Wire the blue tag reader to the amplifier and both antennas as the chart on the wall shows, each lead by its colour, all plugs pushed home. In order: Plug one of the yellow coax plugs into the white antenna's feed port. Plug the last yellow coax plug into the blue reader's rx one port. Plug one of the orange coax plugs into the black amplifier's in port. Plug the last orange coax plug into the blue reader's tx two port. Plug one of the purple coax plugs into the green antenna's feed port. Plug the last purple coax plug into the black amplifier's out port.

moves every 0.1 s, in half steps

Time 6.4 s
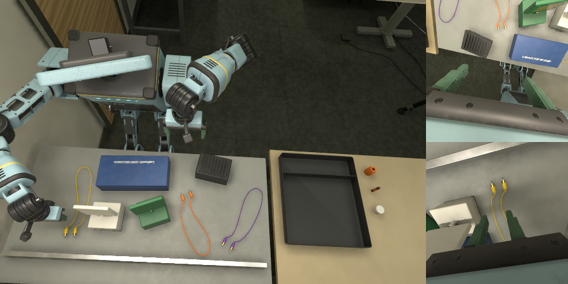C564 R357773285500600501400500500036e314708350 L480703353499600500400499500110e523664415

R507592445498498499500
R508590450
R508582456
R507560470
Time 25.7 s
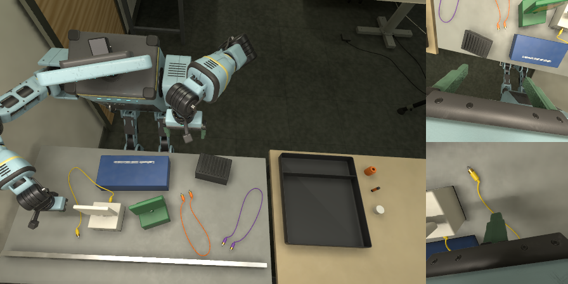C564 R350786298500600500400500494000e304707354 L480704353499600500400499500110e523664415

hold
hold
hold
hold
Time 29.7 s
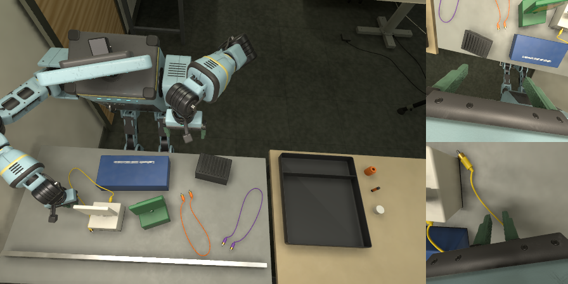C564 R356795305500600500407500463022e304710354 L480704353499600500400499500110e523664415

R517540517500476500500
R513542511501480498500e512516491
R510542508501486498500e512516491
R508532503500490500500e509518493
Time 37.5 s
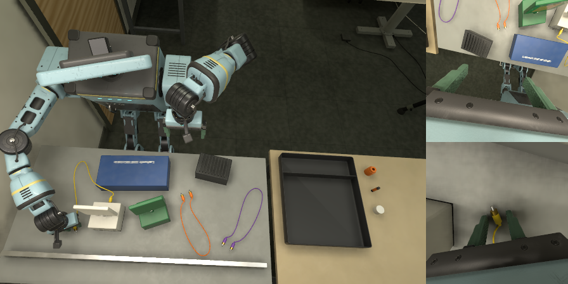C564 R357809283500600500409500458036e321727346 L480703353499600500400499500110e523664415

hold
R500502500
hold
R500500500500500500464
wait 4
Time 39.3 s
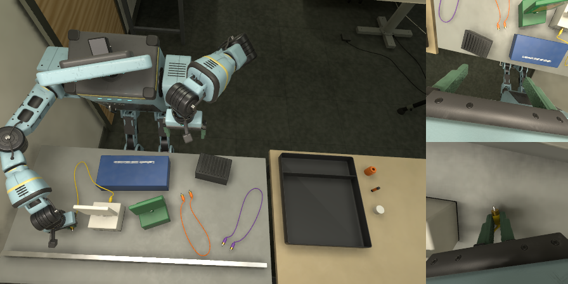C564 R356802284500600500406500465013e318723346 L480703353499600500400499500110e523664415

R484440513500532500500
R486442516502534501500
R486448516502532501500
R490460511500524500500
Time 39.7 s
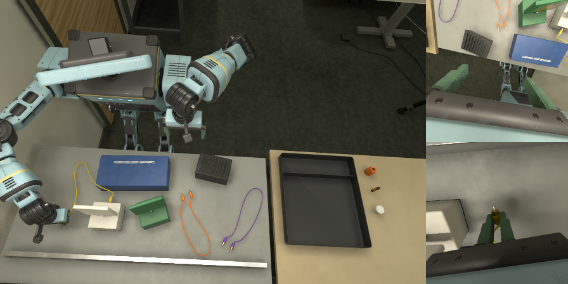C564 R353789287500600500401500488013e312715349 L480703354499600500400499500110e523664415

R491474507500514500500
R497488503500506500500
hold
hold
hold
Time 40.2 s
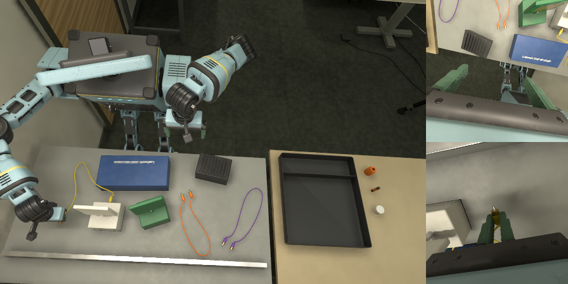C564 R352786288500600500400500495013e310713350 L480703353499600500400499500110e523664415

B499500500
B493501500
B482502500
B471503500
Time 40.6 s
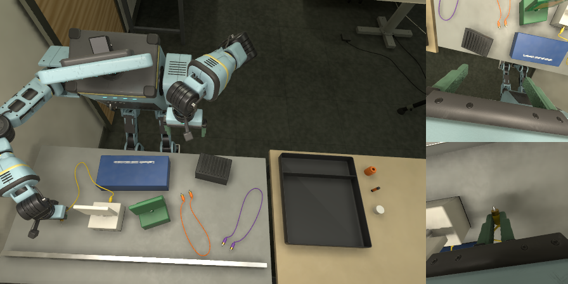C564 R352787292500600500400500494013e311713353 L480704357499600501400499500110e524664419

B461504500
B452505500
B444505500
B439506500
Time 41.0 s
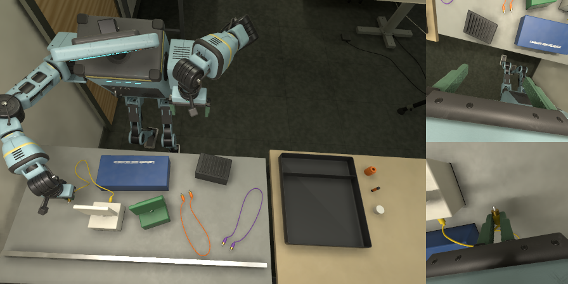C564 R355786314500600500400500494013e313713373 L483704379499600500400499500110e526664438

R499498504 B435506500
B433507500
B433507500
B436506500
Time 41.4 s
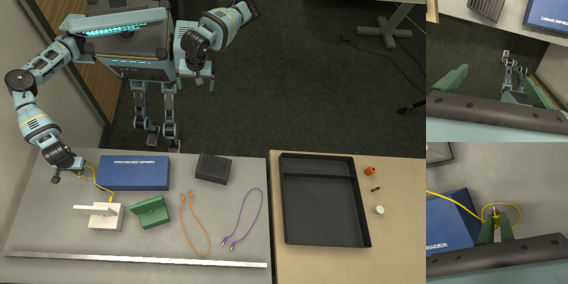C564 R358786343500600500400500494013e316713402 L486703409499600500400499500110e529664467

B440506500
B445506500
B452505500
B460504500
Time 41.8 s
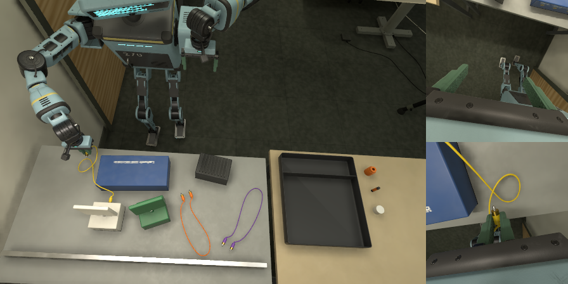C564 R360786366500600499400499494013e318713426 L488703432499600500400499500110e531664491

B470503500
B481502500
B492500500
hold
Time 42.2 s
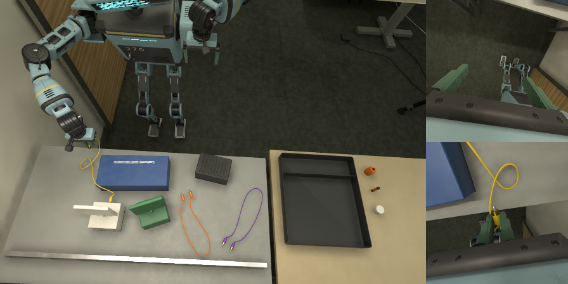C564 R361786373500600499400499494013e319713435 L489703439499600500400499500110e532664501

hold
hold
hold
hold
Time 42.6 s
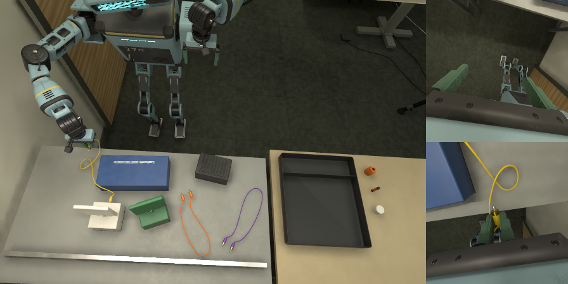C564 R361786373500600500400500494013e319713435 L489703438499600500400499500110e532664500

hold
hold
hold
hold
R512500502
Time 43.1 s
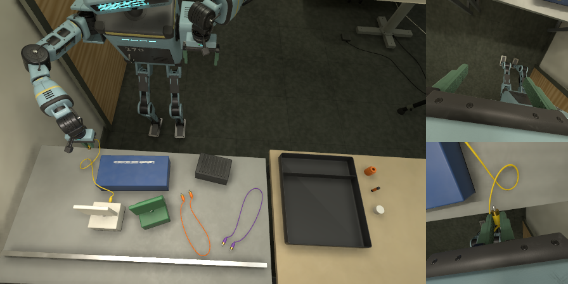C564 R361786373500600500400500494013e319713435 L489703438499600500400499500110e532664500

R526500503
R551500506
R570500506
R583506507
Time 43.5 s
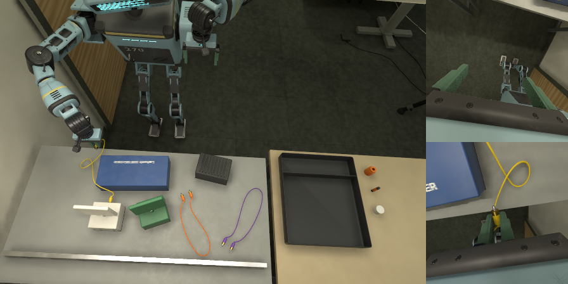C564 R370786374499600500400499494013e325713433 L489703438499600500400499500110e532664500

R586512508
R582522509
R567526508
R549526505
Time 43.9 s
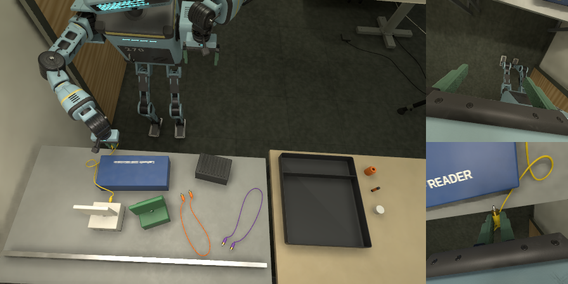C564 R388790376499600500400499494013e337716430 L489703438499600500400499500110e532664500

R531518503e527506495
R514510503
hold
R500502500501500498500
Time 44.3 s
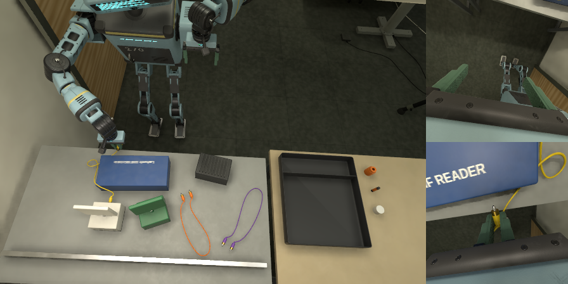C564 R392793376500600500400499494013e340717429 L489703438499600500400499500110e532663500

hold
hold
R509504499
R522510497
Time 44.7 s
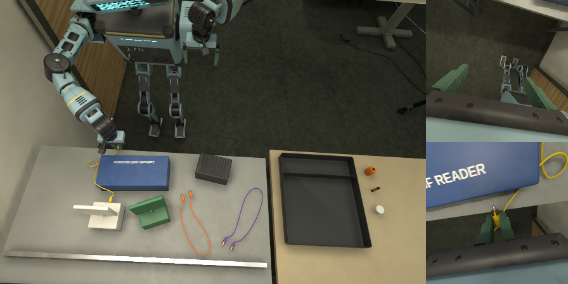C564 R392793376500600500400500494013e341717429 L489703438499600500400499500110e532663500

R537518497500502500500
R547522494
R543524492
R534520493
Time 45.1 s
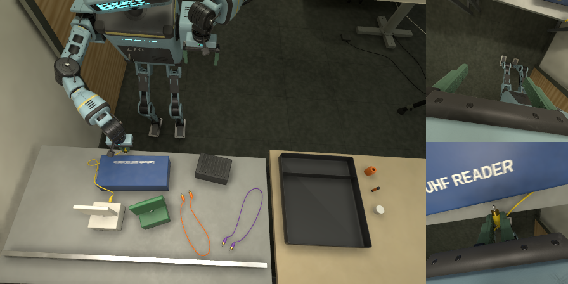C564 R401798375500600500400500495013e350722428 L489703438499600500400499500110e532663500

R521514490
R509508486
R503502486
R503500486
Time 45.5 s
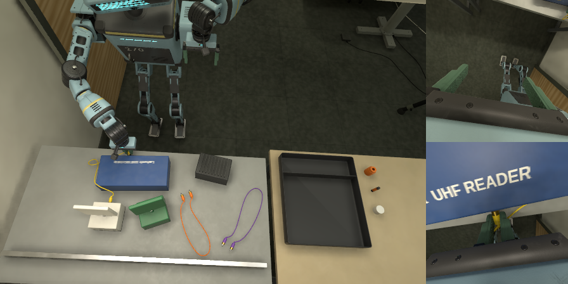C564 R404800372500600500400500495013e355725428 L489703438499600500400499500110e532663500

R501500485
R501500485
R500500483
R501500481
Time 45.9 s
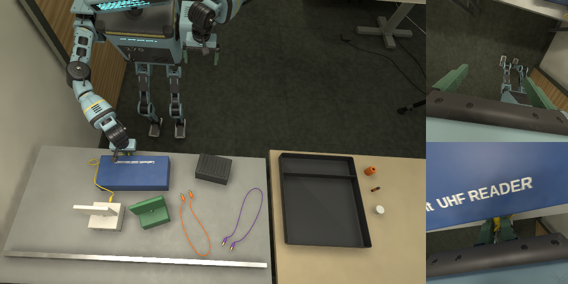C564 R404800370500600501400500495013e359727428 L489703439499600500400499500110e532663500

R501500481
R500502483
hold
R500502487
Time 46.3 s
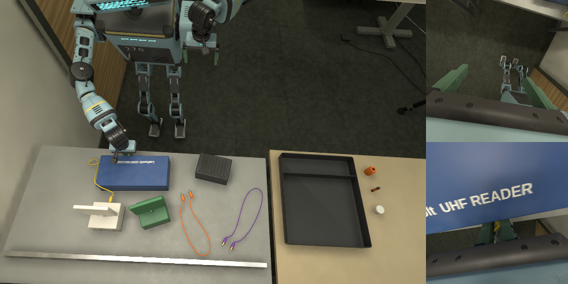C564 R404800369500600501400500495013e361728429 L489703439499600500400499500110e532663500

hold
hold
R498502493
R499502497
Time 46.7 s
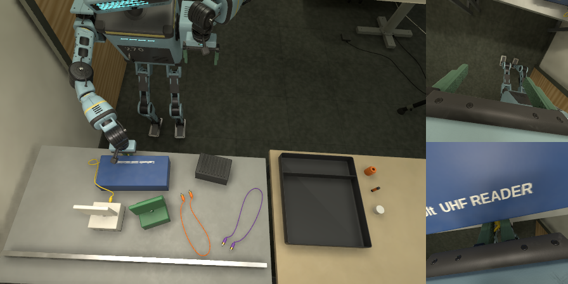C564 R404800369500600501400500495013e360727429 L489703439499600500400499500110e532663500

R499500502
R499500504
R501500504
hold
hold
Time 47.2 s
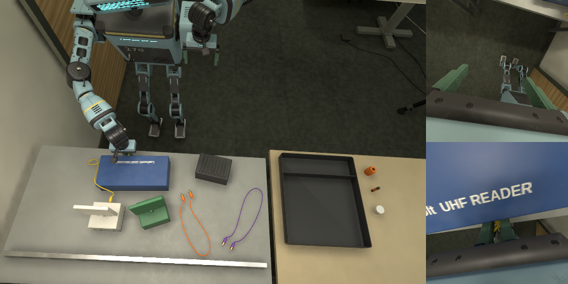C564 R404800369500600499400500495013e358726428 L489703438499600500400499500110e532663500

R499500502500500500500
hold
hold
hold
R500500500500500500500
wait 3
R500500500500500500515
R500500500500500500513
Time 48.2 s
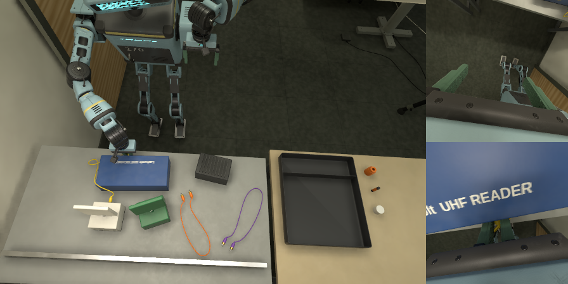C564 R404800369500600499400500495020e358726428 L489703438499600500400499500110e532663500

hold
hold
R499496502500500500510
R499486504502502501500
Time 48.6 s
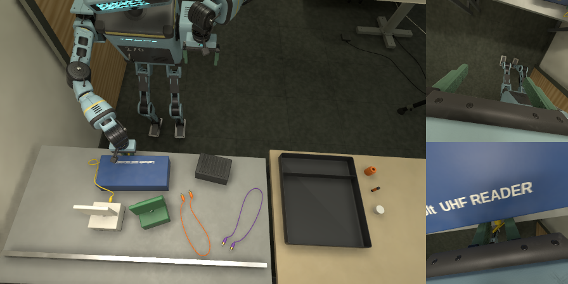C564 R404799369500600499400500495027e358726428 L489703438499600500400499500110e532663500

R499470504
R499454502502508501500
R495444502502516501500
R494446504500526500500
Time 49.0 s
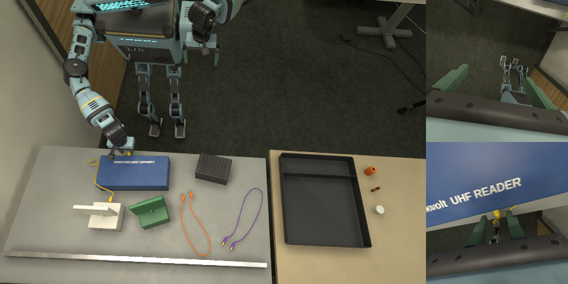C564 R404791369500600500400500502036e356721428 L489703438499600500400499500110e532663500

R492450504500534500500
R492454504500538500500
R492458505500540500500
R490466505503548499500
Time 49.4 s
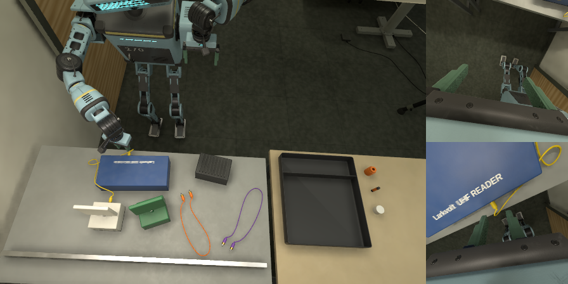C564 R402780370500600500404500529036e353714429 L489703438499600500400499500110e532663500

R487476506503556499500
R485490507500566500500
R483498506500572500500
R483500506502574501500e485480505
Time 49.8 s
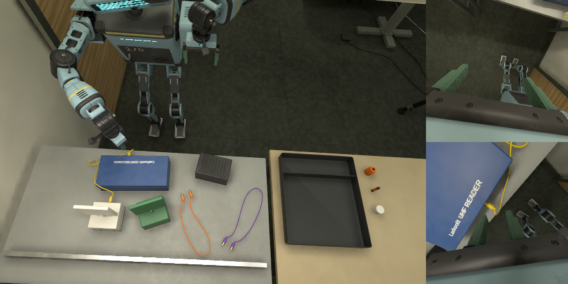C564 R399777372501600500428501570036e349711429 L489703438499600500400499500110e532663500

R485500507502572501500e488482504
R487498506500564500500e487488502
R488500504500552500500e489490502
R492502504500536500500
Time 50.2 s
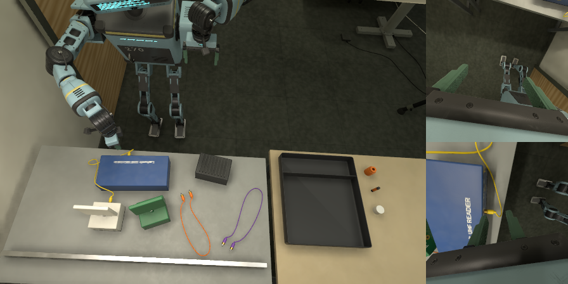C564 R396777373500600500468500595036e346708430 L489703438499600500400499500110e532663500

R497500503500520500500
R499498502500508500500
hold
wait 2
B500501500
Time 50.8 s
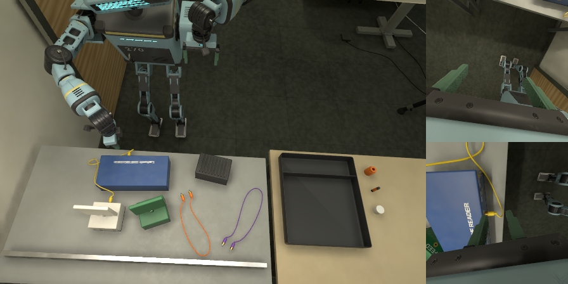C564 R395777373500600500477500597036e345707430 L489703438499600500400499500110e532663500

B502503500
B504507500
B505511500
B507514500
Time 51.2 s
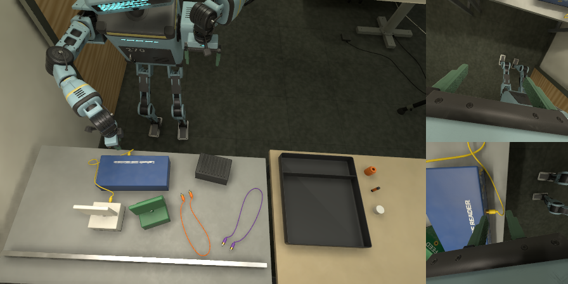C564 R398777372501600500477500597036e348707429 L491703437500600500400500500110e535663499

B509517500
B510520500
B511523500
B513526500
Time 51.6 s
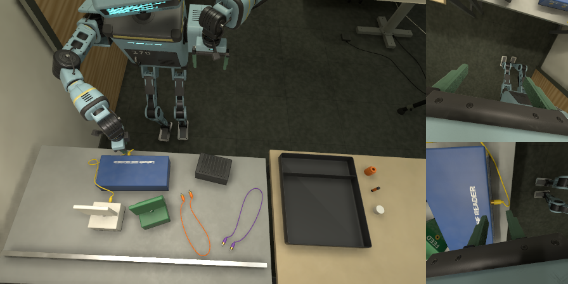C564 R406777368501600500477500597036e356707425 L500703433500600500400500500110e543663495

B514528500
B515530500
B516533500
B517535500
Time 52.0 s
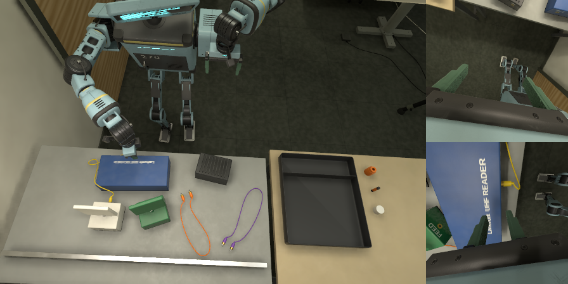C564 R419777361501600500477500597036e369707418 L513703426500600500400500500110e556663488

B518536500
B519537500
B519538500
B520539500
